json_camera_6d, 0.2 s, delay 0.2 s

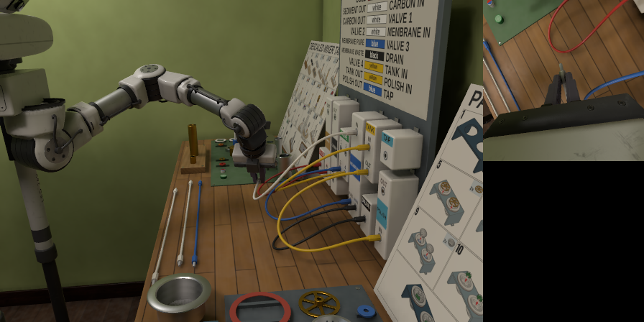R 50 49 1152, 14 65 74, 97 4 -22, 11. Base. Camera 505, -4 -95 -31
{"arm": {"position": [0.050, 0.049, 1.152], "rotation": [0.174, -0.756, 0.631, 0.974, 0.038, -0.223], "gripper": 0.011}, "base": [0.000, 0.000, 0.000]}

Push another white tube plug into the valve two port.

{"arm": {"position": [0.089, 0.017, 1.109], "rotation": [0.534, -0.724, 0.437, 0.756, 0.176, -0.631], "gripper": 0.000}, "base": [0.000, 0.000, 0.000]}
